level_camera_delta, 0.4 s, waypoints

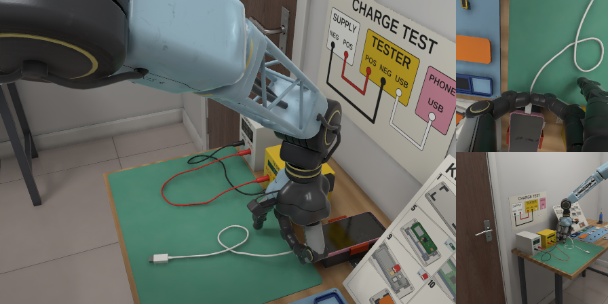R 129 650 560, 2 100 -5, -42 6 91, 0, tips 0 -14 159, 30 94 176, 0 5 161, -30 95 176. Camera 692, 0 60 80, 100 0 0

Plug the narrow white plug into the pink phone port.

R508498507500499499501t500508495i500502499m500488493r500500500
